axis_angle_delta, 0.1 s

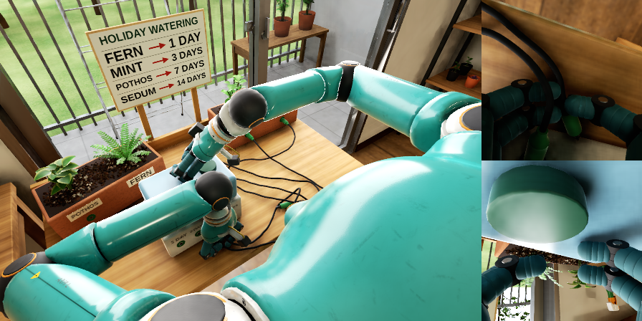R 465 104 170, 45 53 -72, -75 66 2, 26, tips 0 -22 129, 12 21 131, -12 21 130. L 316 90 3, 6 -3 -100, -25 97 -5, 2, tips 0 11 128, 12 -9 130, -12 -7 130. Base. Camera 6 221 616, 61 -38 -70, -55 -83 -2

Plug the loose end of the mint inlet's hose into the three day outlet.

right position: 0.1 0.0 -0.7; rotation: -0.92 -0.05 -0.38 0.4; gripper: 3.0; thumb: 0.0 -0.1 0.0; index: 0.0 0.8 0.5; middle: 0.0 0.0 0.0
left position: 0.0 0.0 -0.1; rotation: -0.16 0.79 -0.59 0.2; gripper: 0.0; thumb: 0.0 -0.2 0.0; index: 0.0 0.2 -0.1; middle: 0.0 0.2 -0.1
base: 0.0 0.0 0.0
